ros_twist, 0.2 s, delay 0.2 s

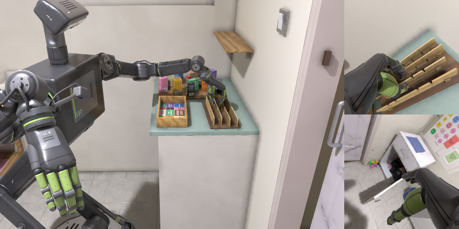R 318 -442 284, 0 -1 -100, 79 -62 0, 96, tips 15 -12 123, 21 106 124, 4 106 125, -13 107 122, -28 104 102. L 499 543 79, 0 0 -100, -95 -32 0, 14, tips 15 -32 124, 24 -61 126, 6 -61 125, -10 -40 66, -22 -39 60. Base. Camera 663 -855 708, -24 86 -45, 96 27 0

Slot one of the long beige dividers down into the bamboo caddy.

right_twist: {linear: {x: 0.000, y: 0.000, z: 0.000}, angular: {x: 0.00, y: 0.00, z: 0.00}}
right_gripper: {position: 0.096}
right_thumb: {thumb_x: 0.000, thumb_y: 0.000, thumb_z: 0.000}
right_index: {index_x: 0.000, index_y: 0.000, index_z: 0.000}
right_middle: {middle_x: 0.000, middle_y: 0.000, middle_z: 0.000}
right_ring: {ring_x: 0.000, ring_y: 0.000, ring_z: 0.000}
right_little: {little_x: 0.000, little_y: 0.000, little_z: 0.000}
left_twist: {linear: {x: 0.005, y: 0.006, z: -0.076}, angular: {x: 0.00, y: 0.00, z: -0.04}}
left_gripper: {position: 0.015}
left_thumb: {thumb_x: 0.000, thumb_y: 0.000, thumb_z: 0.000}
left_index: {index_x: 0.000, index_y: 0.000, index_z: 0.000}
left_middle: {middle_x: 0.000, middle_y: 0.000, middle_z: 0.000}
left_ring: {ring_x: 0.000, ring_y: 0.000, ring_z: 0.000}
left_little: {little_x: 0.000, little_y: 0.000, little_z: 0.000}
cmd_vel: {linear: {x: 0.000, y: 0.000}, angular: {z: 0.00}}
